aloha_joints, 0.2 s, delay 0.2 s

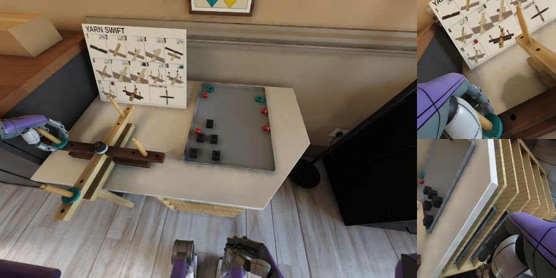R joints -32 37 -18 133 -148 4 -95, 171 -53 12, 23 96 -15, 70 -27 -66, 4, tips 15 37 125, 21 56 125, 4 56 125, -12 57 122. L joints 133 108 -117 101 86 -38 -1, 389 539 82, -2 -3 -100, -100 -9 3, 35, tips 15 -20 124, 24 -70 126, 7 -72 125, -10 -41 61. Torso joints 325. Base. Head 7 56. Camera 184 8 493, 55 7 -83, 12 -99 0
[2.318, 1.878, -2.040, 1.760, 1.503, -0.657, -0.018, 0.37, 0.015, -0.020, 0.124, 0.024, -0.070, 0.126, 0.007, -0.072, 0.125, -0.010, -0.041, 0.061, -0.562, 0.646, -0.317, 2.321, -2.591, 0.078, -1.655, 0.05, 0.015, 0.037, 0.125, 0.021, 0.056, 0.125, 0.004, 0.056, 0.125, -0.012, 0.057, 0.122, 0.325, 0.000, 0.000, 0.000, 0.118, 0.980]

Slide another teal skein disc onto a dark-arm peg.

[2.318, 1.878, -2.040, 1.760, 1.503, -0.657, -0.018, 0.44, 0.015, -0.017, 0.124, 0.024, -0.075, 0.126, 0.007, -0.075, 0.125, -0.010, -0.040, 0.062, -0.562, 0.646, -0.317, 2.321, -2.591, 0.078, -1.655, 0.04, 0.016, 0.038, 0.124, 0.021, 0.056, 0.125, 0.004, 0.057, 0.125, -0.012, 0.057, 0.122, 0.325, 0.000, 0.000, 0.000, 0.119, 0.980]
